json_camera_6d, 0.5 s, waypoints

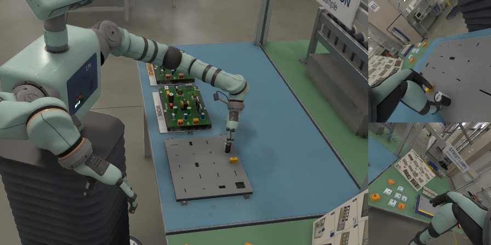R -148 153 817, -4 80 60, 96 19 -19, 81, tips 13 -10 103, 18 89 104, 3 90 105. L 170 63 1561, -4 80 60, 10 -60 80, 21, tips 12 -16 105, 13 -63 105, 5 -37 62. Base. Camera 1040, 4 -80 -60
{"right": {"position": [-0.148, 0.153, 0.817], "rotation": [0.270, -0.569, 0.777, 0.962, 0.193, -0.192], "gripper": 0.081, "thumb": [0.013, -0.010, 0.103], "index": [0.018, 0.089, 0.104], "middle": [0.003, 0.090, 0.105]}, "left": {"position": [0.170, 0.063, 1.561], "rotation": [-0.994, -0.093, 0.050, 0.096, -0.597, 0.797], "gripper": 0.021, "thumb": [0.012, -0.016, 0.105], "index": [0.013, -0.063, 0.105], "middle": [0.005, -0.037, 0.062]}, "base": [0.000, 0.000, 0.000]}

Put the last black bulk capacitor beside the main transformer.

{"right": {"position": [-0.148, 0.154, 0.817], "rotation": [0.270, -0.569, 0.777, 0.962, 0.195, -0.192], "gripper": 0.081, "thumb": [0.013, -0.010, 0.103], "index": [0.018, 0.089, 0.104], "middle": [0.003, 0.090, 0.105]}, "left": {"position": [0.169, 0.085, 1.577], "rotation": [-0.995, -0.086, 0.045, 0.088, -0.596, 0.798], "gripper": 0.021, "thumb": [0.013, -0.016, 0.105], "index": [0.012, -0.063, 0.105], "middle": [0.005, -0.037, 0.062]}, "base": [0.000, 0.000, 0.000]}
